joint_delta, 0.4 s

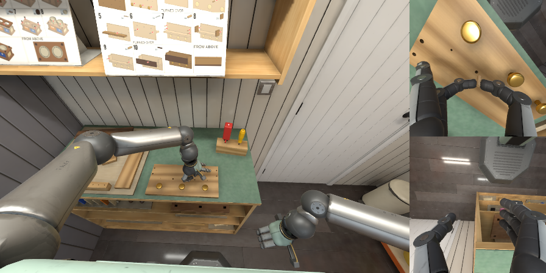R joints 29 66 -72 128 -69 -41 41, 257 -278 899, -1 1 -100, -14 99 2, 84, tips 0 -52 145, 23 49 146, 0 50 147, -23 50 147. L joints 69 20 -96 82 -71 -17 99, 513 76 913, 2 -3 -100, -64 77 -3, 4, tips 0 13 129, 23 -90 139, 0 -9 130, -23 -91 139. Torso joints 915. Base. Head 2 47. Camera 135 0 1641, 68 3 -73, 4 -100 0

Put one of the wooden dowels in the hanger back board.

R500500500500501500499501t500500500i500500500m500499500r500500500 L495498498489509501486496t500498498i500499499m500505498r500500500 B500500500 E499500
